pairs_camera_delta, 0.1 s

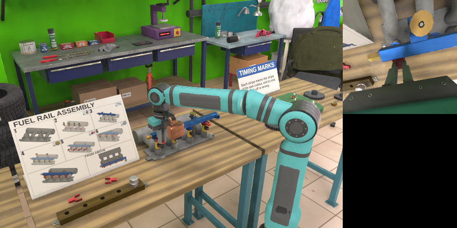R -42 118 1366, 2 90 44, 83 -26 49, 13. Base. Camera 816, -2 -90 -44

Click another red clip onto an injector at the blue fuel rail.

position x=-11 y=-7 z=+14 rotation rx=+0.1 ry=+0.0 rz=-0.1 grip=-13 | base forward=+0 left=+0 turn_left=+0.0
